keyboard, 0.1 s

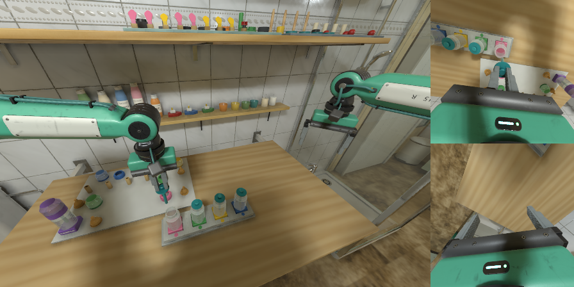R 376 291 427, 0 100 0, -87 0 49, 110. L -163 345 292, -1 100 0, -96 -1 -29, 14. Base. Camera 1458, 0 55 83, 100 0 0

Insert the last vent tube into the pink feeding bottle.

L> d3 f20 s1 x7
